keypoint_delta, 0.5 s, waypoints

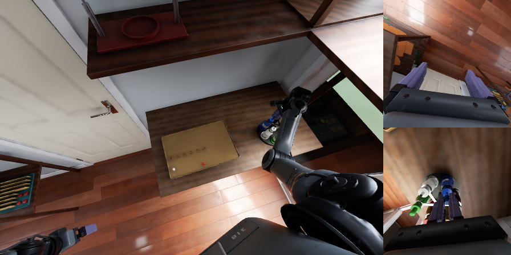R 520 755 418, 0 100 0, -12 0 99, 14. L -447 690 -168, 0 100 0, -85 0 -52, 94. Base. Head -31 66. Camera 942, 0 91 41, 100 0 0

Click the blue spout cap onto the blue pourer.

R499511499498500514502500487 L500500500 B500500500 E501500
